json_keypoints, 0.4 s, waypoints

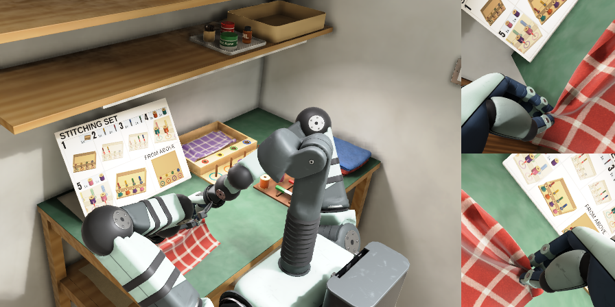R 460 -100 86, 6 0 -100, 100 -2 6, 0, tips 12 28 106, 21 41 105, 3 41 106, -8 37 47. L 456 89 85, 6 1 -100, -100 1 -6, 0, tips 13 -34 103, 20 -44 105, 4 -42 104, -8 -36 47. Base. Camera -318 664 976, 56 -65 -51, -72 -69 7
{"right": {"points": [453.4, -99.7, 206.3, 450.4, -99.4, 85.9, 470.3, -99.8, 87.0], "thumb": [11.8, 28.5, 106.0], "index": [20.5, 40.8, 105.2], "middle": [2.8, 41.3, 106.0], "ring": [-8.5, 36.5, 46.6]}, "left": {"points": [449.7, 88.1, 204.8, 446.4, 89.0, 84.4, 466.4, 88.8, 85.5], "thumb": [13.2, -33.8, 103.3], "index": [19.8, -43.9, 105.3], "middle": [4.4, -42.5, 104.2], "ring": [-8.3, -35.9, 47.0]}, "base": [0.0, 0.0, 0.000]}

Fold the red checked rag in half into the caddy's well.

{"right": {"points": [454.6, -101.5, 281.2, 477.1, -101.8, 162.9, 496.4, -102.2, 168.3], "thumb": [13.8, 49.0, 99.2], "index": [17.9, 32.8, 101.5], "middle": [4.1, 32.6, 101.3], "ring": [-8.4, 35.9, 47.0]}, "left": {"points": [456.5, 89.8, 279.8, 478.6, 89.9, 161.4, 497.9, 89.7, 166.7], "thumb": [13.9, -42.8, 99.8], "index": [18.5, -38.5, 102.7], "middle": [4.3, -38.4, 102.0], "ring": [-8.2, -36.0, 46.9]}, "base": [0.2, -0.6, 0.000]}
